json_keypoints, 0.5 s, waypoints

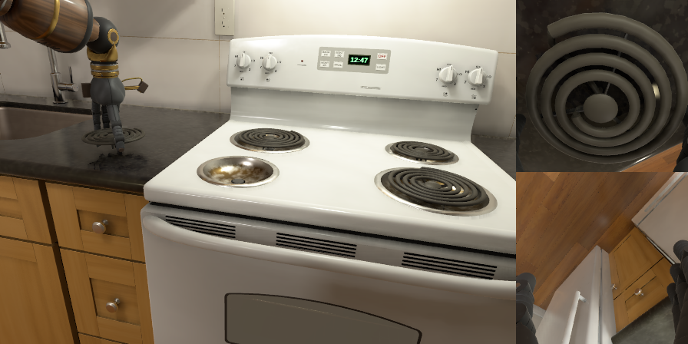R 699 -236 200, 0 0 -100, 0 100 0, 126, tips 0 -75 145, 23 74 147, 0 74 147, -23 74 147. L 334 796 38, 0 4 -100, 0 -100 -4, 126, tips 0 84 139, 23 -83 141, 0 -86 140, -23 -83 141. Camera 195 -93 294, 50 78 -38, 85 -53 3
{"right": {"points": [699.0, -235.6, 320.3, 698.9, -308.8, 200.4, 698.8, -162.7, 200.2], "thumb": [0.0, -75.3, 145.1], "index": [23.0, 73.6, 146.7], "middle": [0.0, 73.6, 146.7], "ring": [-23.0, 73.6, 146.7]}, "left": {"points": [334.4, 791.0, 157.6, 333.9, 722.7, 34.9, 334.4, 868.7, 40.5], "thumb": [0.0, 84.4, 138.9], "index": [23.0, -83.1, 140.8], "middle": [0.0, -85.6, 139.6], "ring": [-23.0, -82.6, 141.1]}}

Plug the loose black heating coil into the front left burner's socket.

{"right": {"points": [699.1, -236.7, 320.4, 699.1, -309.9, 200.4, 699.0, -163.8, 200.3]}, "left": {"points": [382.0, 729.1, 175.8, 381.7, 660.8, 53.0, 382.2, 806.8, 58.8], "thumb": [0.0, 69.2, 145.6], "index": [23.0, -74.8, 144.5], "middle": [0.0, -73.3, 145.3], "ring": [-23.0, -74.6, 144.6]}}
